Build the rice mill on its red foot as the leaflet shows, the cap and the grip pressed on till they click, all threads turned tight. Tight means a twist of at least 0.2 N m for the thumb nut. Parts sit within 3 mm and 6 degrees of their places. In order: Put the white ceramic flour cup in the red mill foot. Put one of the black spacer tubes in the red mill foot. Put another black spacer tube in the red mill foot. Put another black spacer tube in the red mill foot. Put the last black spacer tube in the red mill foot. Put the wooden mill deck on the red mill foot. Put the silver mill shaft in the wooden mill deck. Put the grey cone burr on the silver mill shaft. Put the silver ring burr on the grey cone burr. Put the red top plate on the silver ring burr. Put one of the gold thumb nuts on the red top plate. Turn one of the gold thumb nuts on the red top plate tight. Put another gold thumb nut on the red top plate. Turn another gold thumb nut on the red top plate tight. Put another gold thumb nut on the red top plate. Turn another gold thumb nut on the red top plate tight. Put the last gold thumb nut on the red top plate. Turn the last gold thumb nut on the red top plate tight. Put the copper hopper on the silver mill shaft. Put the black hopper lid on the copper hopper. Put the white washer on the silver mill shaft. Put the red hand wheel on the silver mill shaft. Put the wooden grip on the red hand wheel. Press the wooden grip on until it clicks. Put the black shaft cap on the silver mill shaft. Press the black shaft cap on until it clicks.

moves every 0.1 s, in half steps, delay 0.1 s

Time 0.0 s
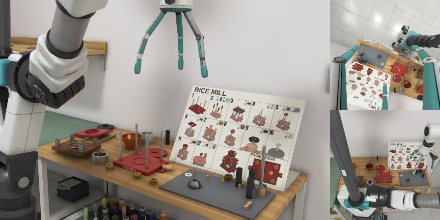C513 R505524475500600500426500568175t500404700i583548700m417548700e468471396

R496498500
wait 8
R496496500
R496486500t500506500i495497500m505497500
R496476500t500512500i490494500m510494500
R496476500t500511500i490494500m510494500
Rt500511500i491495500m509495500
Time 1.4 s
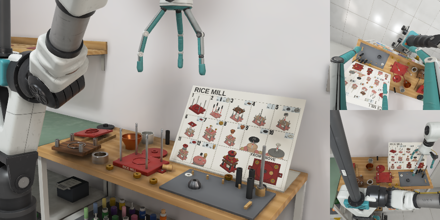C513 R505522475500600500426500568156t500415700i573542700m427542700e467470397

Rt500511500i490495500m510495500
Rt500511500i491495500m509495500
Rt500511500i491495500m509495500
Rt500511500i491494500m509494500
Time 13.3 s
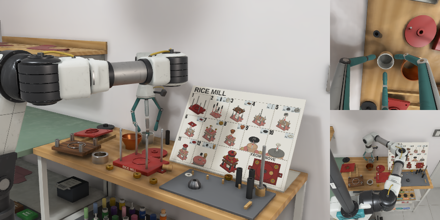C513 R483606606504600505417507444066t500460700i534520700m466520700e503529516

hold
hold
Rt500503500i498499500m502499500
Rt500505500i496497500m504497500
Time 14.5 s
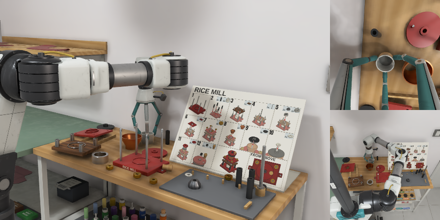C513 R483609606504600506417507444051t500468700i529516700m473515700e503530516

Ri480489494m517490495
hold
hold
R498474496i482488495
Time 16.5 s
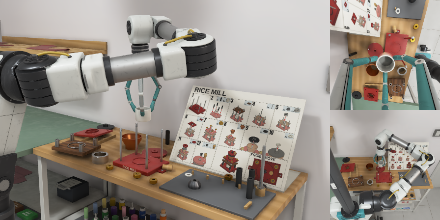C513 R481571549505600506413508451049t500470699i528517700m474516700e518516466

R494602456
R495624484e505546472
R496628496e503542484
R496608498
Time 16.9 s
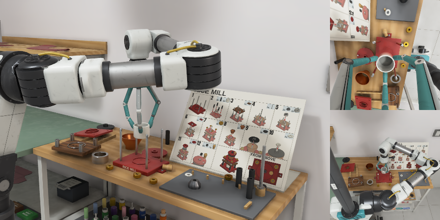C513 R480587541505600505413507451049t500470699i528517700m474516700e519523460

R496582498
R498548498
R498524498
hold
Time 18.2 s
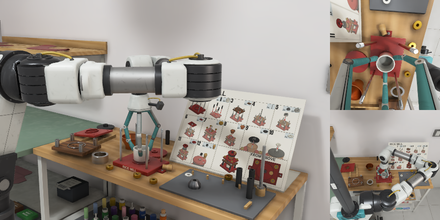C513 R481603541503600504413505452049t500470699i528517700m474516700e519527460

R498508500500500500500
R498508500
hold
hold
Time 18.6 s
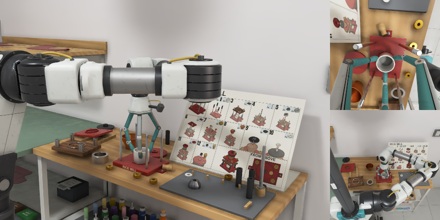C513 R481605541503600504413505452049t500470699i528517700m474516700e519528460

hold
Rt500506499i491494498m509495498
Rt500501500i500500501m500500501
Rt500499500i501500500m499500500
Rt500499500i501501500m499501500
Rt500498500i501501500m499501500
Rt500497500i502501500m498501500
Rt500495500i503502500m495502500
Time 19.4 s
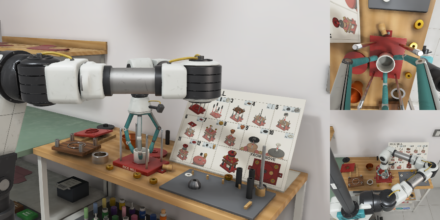C513 R481605541503600504413505452056t500466699i531518700m471517700e519528460

Ri502501499
hold
hold
R496484500
R496460500
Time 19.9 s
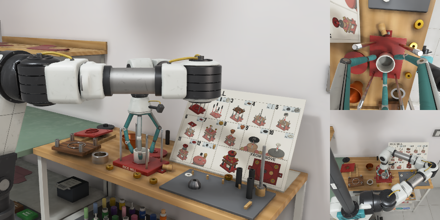C513 R481605541503600504413505452063t500463699i533519699m467519700e519528460

R498426500t500505500i496497500m506497499
R500394498t500511500i491494500m510494499
R509376490500496500500t500511500i490494500m511494499e497460478
R525368477500492500500t500510500i490494500m509495500
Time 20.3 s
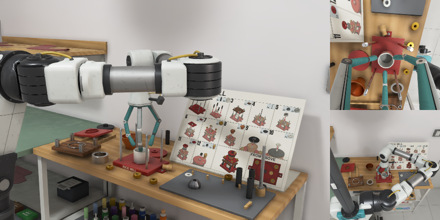C513 R481593541503600504413505452046t500471699i527515699m475515699e519524459

R548392460498486500500t500503499i496498499m504498499
R573432438498482500500t500507499i491495498m509495498
R592476425496476500500t500502501i498499501m501499501
R606502417498474500500t500502500i497498500m502499500
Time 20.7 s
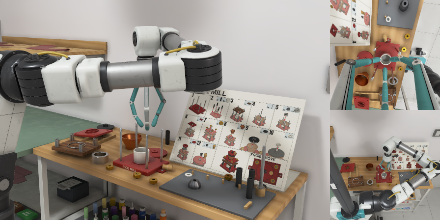C513 R489578535503600504417505445025t500480698i517510698m484509698e518522448

R610514412498472500500t500499501i502501501m497501501
R610520412498472500500
R608522413498472500500
R608522413496472498500
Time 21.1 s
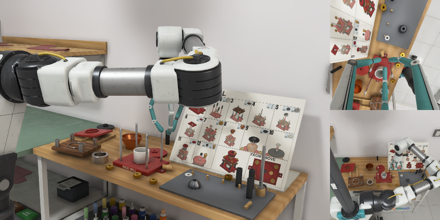C513 R507580521501600504426503433028t500480700i518510699m482510699e513527430

R608520413498472498500
R608520413498472498500
R610520412498472500500
R610520412498472500500
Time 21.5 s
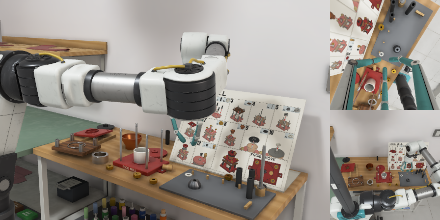C513 R525584507501600503437503422028t500480700i518510699m482510699e508530418

R610520412496472500500
R608520413498472498500e480510467
R608520413498472498500e485510475
R608520415498472498500e489508483
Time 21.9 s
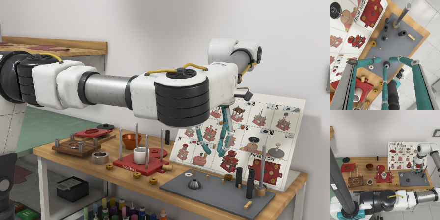C513 R544588493499600502450501413028t500480700i518510699m482510699e505531413

R596516423498474498500e496504490
R577512438498480498500e498502496
R552508457498486498500e500502498
Re502500500
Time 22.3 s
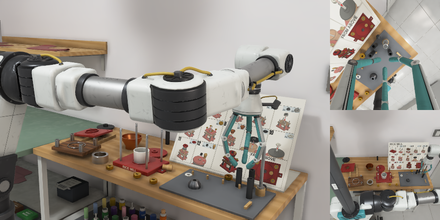C513 R559591481499600501462500407028t500480700i518510699m482510699e504532411

R509500490
hold
hold
hold
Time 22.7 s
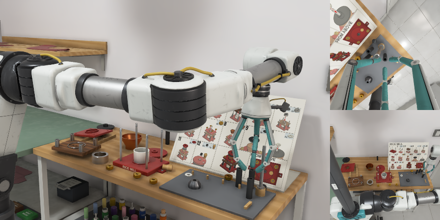C513 R562591479500600500464500407028t500480700i518510699m482510699e504531411

R496520500
R496542498
R496560496
R496560498
R496542498
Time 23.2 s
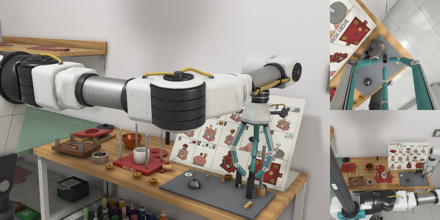C513 R562598479500600500464500407028t500480700i518510699m482510699e504532411

hold
hold
Rt500503499i498499500m502500500
Rt500506499i496498500m504498500
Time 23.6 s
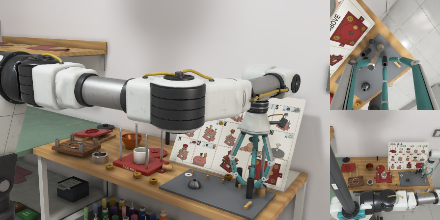C513 R562602479500600500464500407028t500480700i518510699m482510699e504532410

Rt500505500
Rt500504500i496498500m503498500
Rt500504500i496498500m503498500
Rt500504500i496498500m503498500
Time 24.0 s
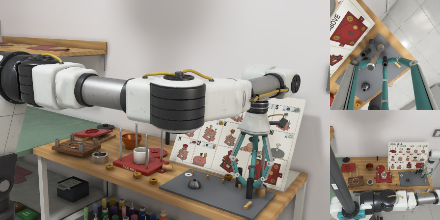C513 R562602479500600500464500407017t500486699i513508699m486508699e504532410

Rt500504500i496497500m504498500
Rt500502499i496497499m504498499
Rt500506497i491494496m509495496
Rt500510496i486492494m513492494
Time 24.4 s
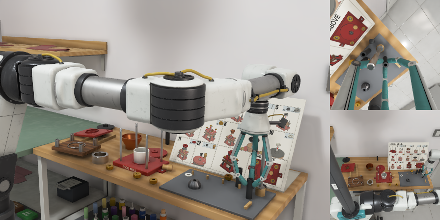C513 R562602479500600500464500407014t500488699i512507700m488507700e504532410

hold
Ri487494495
hold
hold
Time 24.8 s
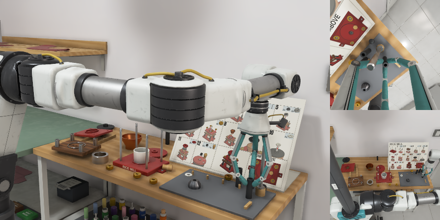C513 R562602479500600500464500407012t500489699i511506699m488507699e504532410

R490476504
R479454511
R451440528
R422438544
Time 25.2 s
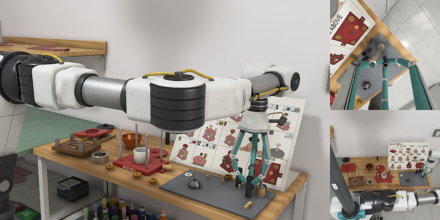C513 R560599480500600500464500407012t500489699i511506699m488507699e504532410

R401442557
R391444563
R387448568
R385450568
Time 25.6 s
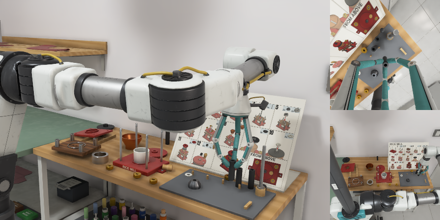C513 R545590489501600500464500407012t500489699i511506699m488507699e504531411

R385450568
R385448566
R385448566
R385450566
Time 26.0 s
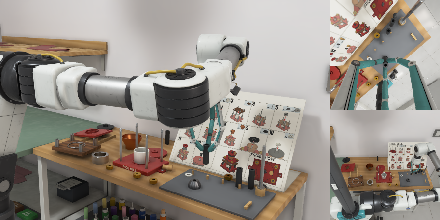C513 R527582500501600500464500407012t500489699i511506699m488507699e507530417

R385450566e527484557
R387450566
R385448566
R385450566
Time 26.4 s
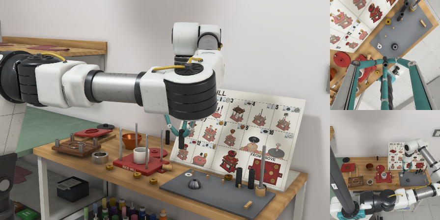C513 R509574510501600500464500407012t500489699i511506699m488507699e512527428

R387452568
R393456563
R414478550i486494494
R440500533
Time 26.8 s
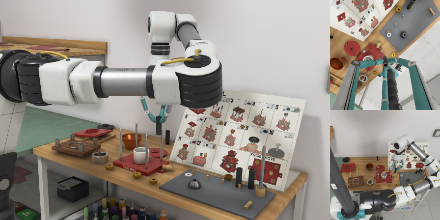C513 R492567521500600500464500407012t500489699i511506699m488507699e517525444

R467510516
R484508505
Re493474476
R496500500
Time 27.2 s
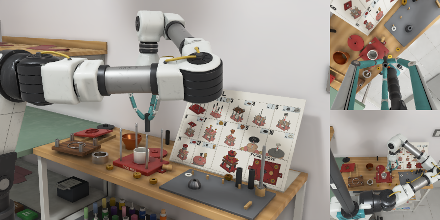C513 R486568524500600500464500407012t500489699i510506699m487506699e518525447

hold
hold
Ri488494495m514493495
hold
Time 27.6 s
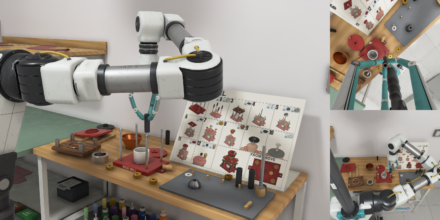C513 R486569524500600500464500407012t500489699i510506699m487506699e518524446

R498500500500500502500
R500504500498500504500
R500508500496500506500
R500510500
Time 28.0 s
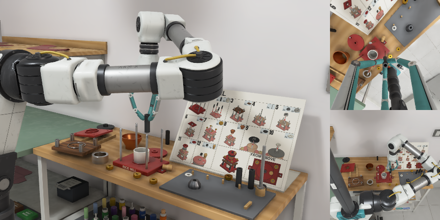C513 R487569524498600500464499407012t500489699i510506699m488507699e518524446

R498510500
R496510500
R496508498
hold
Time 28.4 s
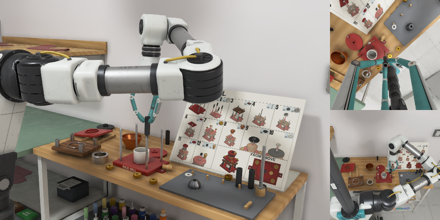C513 R487571524497600498464497407012t500489699i510506699m488507699e518525446

hold
hold
hold
R496520500
R496542500
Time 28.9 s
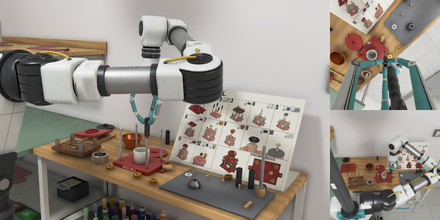C513 R487572524497600498464497407012t500489699i510506699m488507699e518525446

R498574500
R498592500
R496606498
R496608498
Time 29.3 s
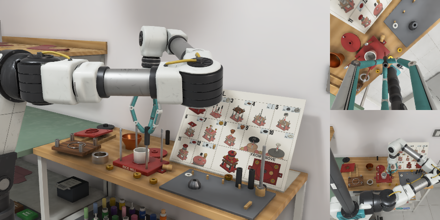C513 R487584524497600498464497407012t500489698i510506699m488507699e517529443

R498592498
R498572498t500506498i490496497m510494496
R496542500t500502499i497499499m504498499
R496522500t500499500i501500500m500501500
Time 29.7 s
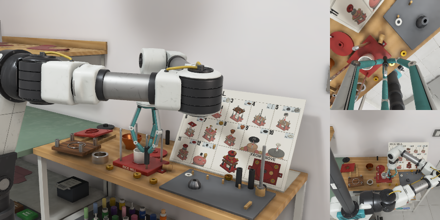C513 R487597524497600498464497407012t500489699i510506699m488507699e517532442

Rt500499500i501500500m499501500
Rt500498500i501501500m498501500
Rt500498500i502501500m498501500
Rt500497500i503502500m497501500
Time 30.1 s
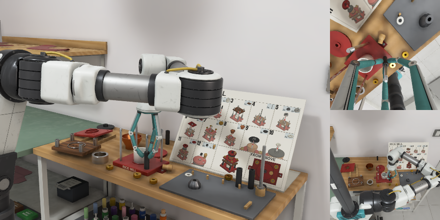C513 R487600524497600498464497407017t500486699i512508699m485508699e517533442

Rt500496500m499501500
Ri502501500
R498482500t500497501
R498458500i501500500m499500500
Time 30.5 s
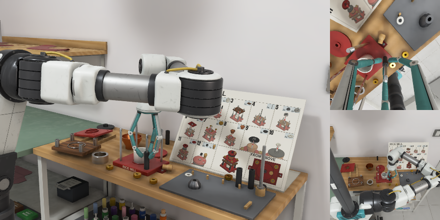C513 R487600524497600498464497407023t500482699i516509699m484509699e517533442

R498424500t500497500i502501500m498501500
R496392500i502501500e502470502
R500372498t500499500
R508368494
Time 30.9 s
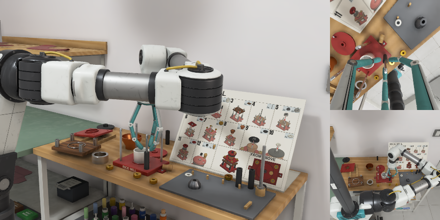C513 R487589524497600499464498407028t500479699i518510699m482510699e517529443

R535396484500504500500
R571448470500508498500
R604494457500512498500
R622524450500514498500
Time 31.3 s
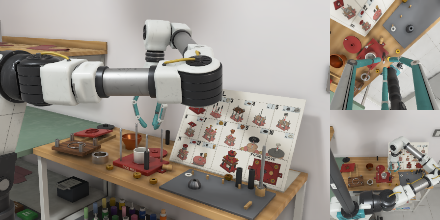C513 R494574522497600499462498408029t500479699i518510699m482510699e516527438

R630532448500514498500
R630534448500514496500
R630534448500514496500
R628534448500514496500
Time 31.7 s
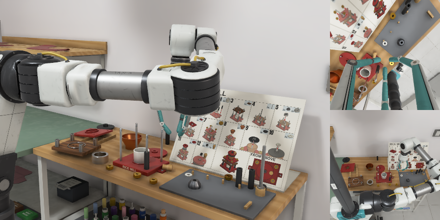C513 R515579514497600499455498411029t500479699i518510699m482510699e512529427

R628536448500514496500
R630536448500514496500
R630534450502514496500
R630534450502514496500
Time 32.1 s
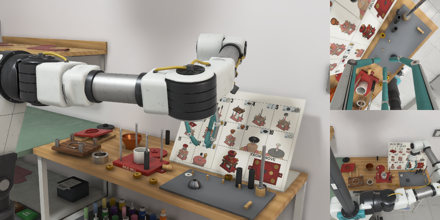C513 R536585506498600499448499415029t500479699i518510699m482510699e510530423

R614530454502512496500
R592524461500510496500
R561514473
R533506486
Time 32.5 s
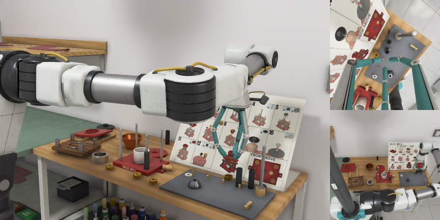C513 R555591499499600500442500418029t500479699i518510699m482510699e510530422

hold
hold
hold
hold
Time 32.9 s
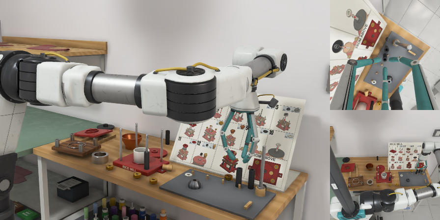C513 R558591498500600500442500419029t500479699i518510699m482510699e510530423

hold
R494520498
R494542500
R494560500500502500500
R496558500
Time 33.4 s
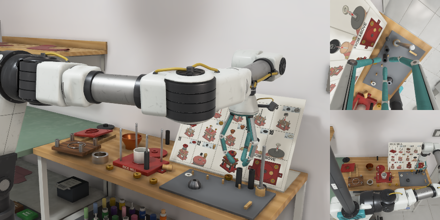C513 R558597498500600500442500419029t500479699i518510699m482510699e510531422

R496542498
hold
hold
Rt500503500i498499500m502499500
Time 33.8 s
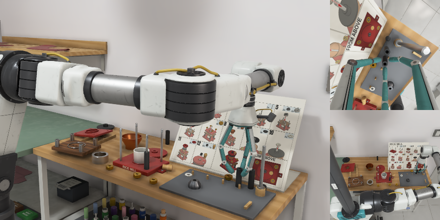C513 R557602497500600500441500419029t500479699i518510699m482510699e510531422

Rt500505500i496498500m504498500
Rt500505500i496498500m504498500
Rt500505500i496498500m504498500
Rt500505500i496497500m504498500
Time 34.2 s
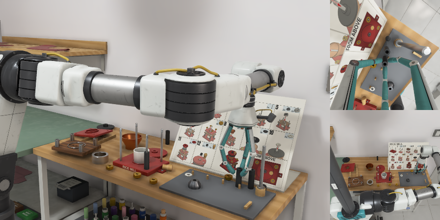C513 R557602497500600500441500419019t500485699i514508699m486508699e510531421

Rt500505500i496497500m504498500
Rt500500499i500499500m504497500
Rt500504498i495497498m505497498
Rt500508497i489494496m509495496
